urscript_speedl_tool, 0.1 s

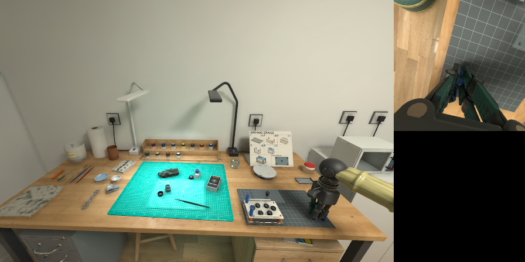R 531 597 493, 0 100 -2, 3 2 100, 10. Base. Camera 647, 0 38 92, 100 0 0

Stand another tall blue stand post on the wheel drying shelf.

speedl(in_tool([0.050, -0.009, -0.031, 0.00, 0.00, 0.00]), a=5)
rq_move(254)
set_base([0.000, 0.000, 0.00])
